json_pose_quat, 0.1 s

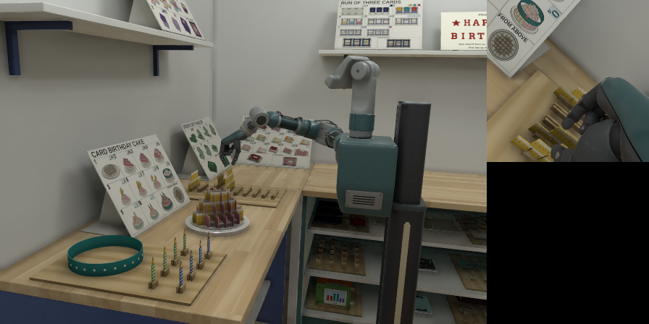R 559 -302 154, 7 1 -100, 99 13 7, 11, tips 15 28 125, 15 64 125, 6 44 74, -10 40 66, -21 39 60. Base. Camera 84 1333 504, 24 -95 -20, -97 -25 2
{"arm": {"position": [0.559, -0.302, 0.154], "rotation": [0.023, 0.659, 0.751, 0.029], "gripper": 0.011, "thumb": [0.015, 0.028, 0.125], "index": [0.015, 0.064, 0.125], "middle": [0.006, 0.044, 0.074], "ring": [-0.010, 0.040, 0.066], "little": [-0.021, 0.039, 0.060]}, "base": [0.000, 0.000, 0.000]}

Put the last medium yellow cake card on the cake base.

{"arm": {"position": [0.567, -0.329, 0.153], "rotation": [0.024, 0.716, 0.697, 0.027], "index": [0.015, 0.065, 0.125], "middle": [0.006, 0.044, 0.073], "little": [-0.022, 0.039, 0.060]}}
